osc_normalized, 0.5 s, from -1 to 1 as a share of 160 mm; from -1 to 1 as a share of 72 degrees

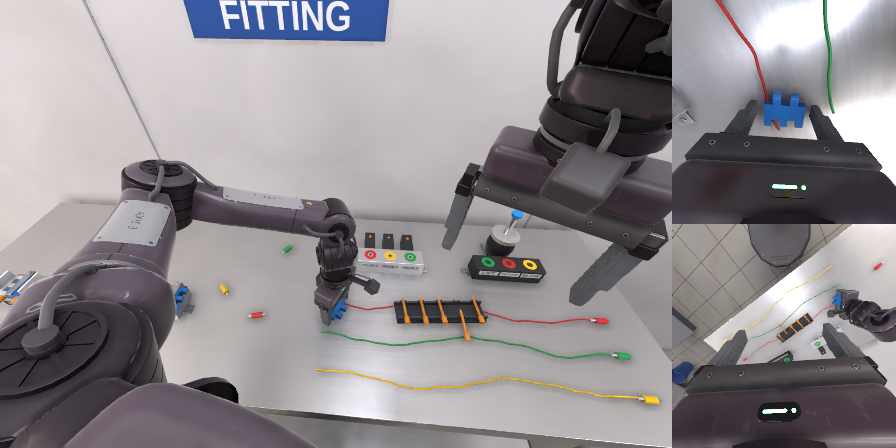R 375 9 444, 0 0 -100, 0 100 0, 110. L 440 268 14, 0 0 -100, -100 -6 0, 76. Base. Camera 124 49 669, 60 41 -69, 57 -82 0

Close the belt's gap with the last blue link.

[-0.003, 0.000, 0.001, 0.000, 0.000, 0.000, -1.00, 0.000, 0.010, 0.018, -0.001, 0.001, 0.007, 0.14, 0.000, 0.000, 0.000]
